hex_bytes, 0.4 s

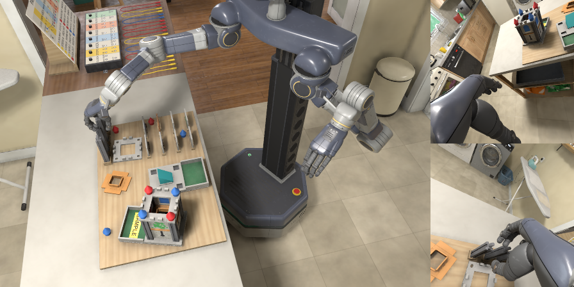R -457 994 926, 0 100 1, -99 0 12, 34, tips 15 22 124, 24 72 125, 6 71 125, -9 40 66, -21 39 60. L 288 940 715, 0 100 0, 74 0 67, 96, tips 15 12 123, 21 -106 124, 4 -106 125, -13 -107 122, -28 -104 102. Base. Camera 1219, -3 77 64, 100 3 0

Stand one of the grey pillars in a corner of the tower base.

82C90281980A8094D8A528008008008008008008008008008008008008008008008048007FE800800800000800800800800800800800800800800800800800800800800800800
